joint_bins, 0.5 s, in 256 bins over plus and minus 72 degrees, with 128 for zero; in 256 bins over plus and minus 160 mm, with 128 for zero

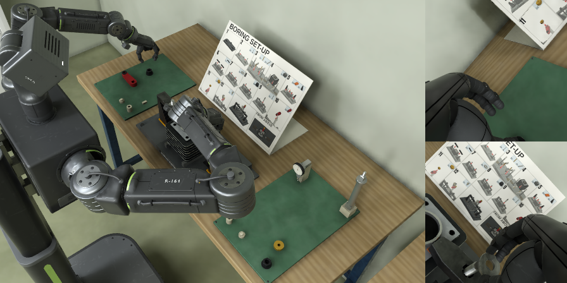R joints 102 50 -102 132 55 -72 80, 464 -109 195, 4 2 -100, 98 17 5, 23, tips 12 20 104, 20 55 106, 5 55 105, -9 35 49, -18 35 44. L joints 100 72 -117 91 89 -35 8, 558 404 100, -1 -1 -100, -98 22 0, 36, tips 13 -15 104, 20 -64 106, 5 -64 105, -9 -34 55, -18 -33 50. Torso joints 707. Base. Camera -61 -804 1162, 40 51 -76, 79 -61 0

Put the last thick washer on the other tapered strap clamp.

128 127 126 128 126 129 130 25 128 128 128 128 128 128 128 128 128 128 128 128 128 128 128 122 125 128 120 136 133 118 115 128 128 128 128 128 128 128 128 128 128 128 128 128 128 128 128 128 128 128
